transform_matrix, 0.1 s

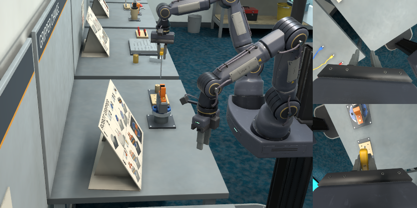R 476 -306 285, -1 0 -100, 98 -18 -1, 17. L 410 381 205, 0 -1 -100, -68 -74 1, 32. Base. Camera 734 1535 921, -12 -89 -43, -99 11 5
right matrix: 0.181 0.983 -0.008 0.476 0.983 -0.181 0.003 -0.306 0.001 -0.009 -1.000 0.285; gripper: 0.017
left matrix: 0.736 -0.677 -0.002 0.410 -0.677 -0.736 -0.007 0.381 0.003 0.006 -1.000 0.205; gripper: 0.032
base: 0.000 0.000 0.000

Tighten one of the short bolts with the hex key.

right matrix: -0.187 0.982 -0.007 0.478 0.982 0.187 0.009 -0.256 0.010 -0.006 -1.000 0.304; gripper: 0.000
left matrix: 0.736 -0.677 -0.002 0.409 -0.677 -0.736 -0.007 0.381 0.004 0.006 -1.000 0.205
